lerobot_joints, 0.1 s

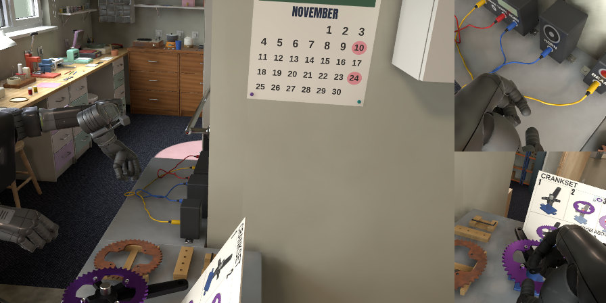R joints 106 102 -85 131 -99 44 -132, 424 -348 1022, 34 38 -86, 94 -13 31, 7, tips 17 31 106, 18 62 108, 6 44 74, -10 40 66, -22 39 60. L joints 101 25 -78 108 71 -107 154, 498 48 988, 24 -45 -86, -40 -85 33, 7, tips 17 -31 106, 18 -63 108, 6 -43 74, -10 -41 65, -22 -39 59. Torso joints 217. Base. Camera 873 -1157 1578, -6 93 -36, 100 8 4
{"right_j1.pos": 106.4, "right_j2.pos": 102.5, "right_j3.pos": -85.1, "right_j4.pos": 130.8, "right_j5.pos": -99.5, "right_j6.pos": 44.3, "right_j7.pos": -132.5, "right_grip.pos": 7, "right_thumb_x.pos": 17.5, "right_thumb_y.pos": 31.2, "right_thumb_z.pos": 106.3, "right_index_x.pos": 18.2, "right_index_y.pos": 62.4, "right_index_z.pos": 108.1, "right_middle_x.pos": 6.4, "right_middle_y.pos": 43.7, "right_middle_z.pos": 74.2, "right_ring_x.pos": -9.6, "right_ring_y.pos": 40.1, "right_ring_z.pos": 65.8, "right_little_x.pos": -21.6, "right_little_y.pos": 39.1, "right_little_z.pos": 59.5, "left_j1.pos": 101.2, "left_j2.pos": 25.2, "left_j3.pos": -78.0, "left_j4.pos": 108.2, "left_j5.pos": 70.6, "left_j6.pos": -106.7, "left_j7.pos": 153.7, "left_grip.pos": 7, "left_thumb_x.pos": 17.0, "left_thumb_y.pos": -31.0, "left_thumb_z.pos": 106.0, "left_index_x.pos": 17.7, "left_index_y.pos": -63.1, "left_index_z.pos": 107.9, "left_middle_x.pos": 6.3, "left_middle_y.pos": -43.1, "left_middle_z.pos": 73.7, "left_ring_x.pos": -9.8, "left_ring_y.pos": -40.7, "left_ring_z.pos": 65.4, "left_little_x.pos": -21.6, "left_little_y.pos": -38.8, "left_little_z.pos": 58.9, "t1.pos": 217.0, "forward.pos": 0.0, "left.pos": 0.0, "turn_left.pos": 0.0}

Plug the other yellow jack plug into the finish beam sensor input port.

{"right_j1.pos": 106.6, "right_j2.pos": 102.5, "right_j3.pos": -84.8, "right_j4.pos": 130.8, "right_j5.pos": -99.2, "right_j6.pos": 44.6, "right_j7.pos": -132.5, "right_grip.pos": 7, "right_thumb_x.pos": 17.0, "right_thumb_y.pos": 31.3, "right_thumb_z.pos": 106.3, "right_index_x.pos": 18.2, "right_index_y.pos": 62.2, "right_index_z.pos": 108.1, "right_middle_x.pos": 6.3, "right_middle_y.pos": 43.7, "right_middle_z.pos": 74.4, "right_ring_x.pos": -9.7, "right_ring_y.pos": 40.1, "right_ring_z.pos": 65.4, "right_little_x.pos": -21.4, "right_little_y.pos": 39.1, "right_little_z.pos": 59.6, "left_j1.pos": 102.9, "left_j2.pos": 26.1, "left_j3.pos": -78.7, "left_j4.pos": 109.1, "left_j5.pos": 72.6, "left_j6.pos": -105.8, "left_j7.pos": 153.4, "left_grip.pos": 7, "left_thumb_x.pos": 17.0, "left_thumb_y.pos": -31.5, "left_thumb_z.pos": 105.7, "left_index_x.pos": 17.7, "left_index_y.pos": -62.9, "left_index_z.pos": 107.8, "left_middle_x.pos": 6.3, "left_middle_y.pos": -43.2, "left_middle_z.pos": 73.4, "left_ring_x.pos": -9.8, "left_ring_y.pos": -40.9, "left_ring_z.pos": 65.2, "left_little_x.pos": -21.3, "left_little_y.pos": -38.8, "left_little_z.pos": 60.0, "t1.pos": 215.6, "forward.pos": 0.3, "left.pos": 0.0, "turn_left.pos": 0.0}
